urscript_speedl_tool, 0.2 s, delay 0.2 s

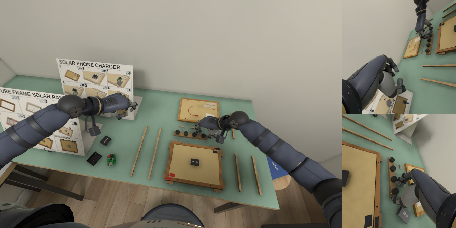R 167 638 371, 0 100 0, -77 0 63, 33, tips 15 23 124, 23 71 125, 7 71 125, -10 40 66, -21 40 59. L -184 488 390, 12 94 32, -83 27 -49, 10, tips 18 -29 106, 18 -65 107, 7 -43 74, -10 -40 66, -21 -39 59. Base. Camera 678, 0 79 62, 100 0 0

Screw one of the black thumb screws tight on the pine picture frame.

speedl(in_tool([0.000, 0.001, 0.006, 0.00, 0.00, 0.00]), a=5) # right
rq_move(166) # right
set_thumb([0.000, 0.000, 0.000]) # right
set_index([0.000, 0.000, 0.000]) # right
set_middle([0.000, 0.000, 0.000]) # right
set_ring([0.000, 0.000, 0.000]) # right
set_little([0.000, 0.000, 0.000]) # right
speedl(in_tool([0.000, 0.000, 0.000, 0.00, 0.00, 0.00]), a=5) # left
rq_move(228) # left
set_thumb([0.000, 0.000, 0.000]) # left
set_index([0.000, 0.000, 0.000]) # left
set_middle([0.000, 0.000, 0.000]) # left
set_ring([0.000, 0.000, 0.000]) # left
set_little([0.000, 0.000, 0.000]) # left
set_base([0.000, 0.000, 0.00])
